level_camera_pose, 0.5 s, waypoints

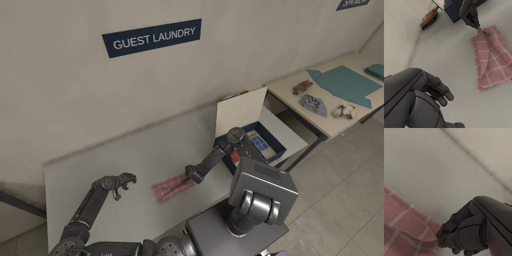R 27 1057 480, 2 100 -4, -32 4 95, 0, tips 12 36 105, 19 43 106, 3 43 107, -11 39 102, -23 40 92. L -296 964 373, 1 100 0, -60 1 -80, 34, tips 13 -16 105, 18 -63 105, 3 -63 105, -10 -63 102, -23 -64 91. Base. Camera 1116, 4 77 64, 100 -5 0
R507764370502600496468504595000t500500500i500500500m500500500r500500500l500500500 L426741343501600500440501420034t500500500i500500500m500500500r500500500l500500500 B500500500

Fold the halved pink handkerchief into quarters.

R507770376503599489473511596000t502514495i498492497m501494497 L426741343500600500440501420034i500500501
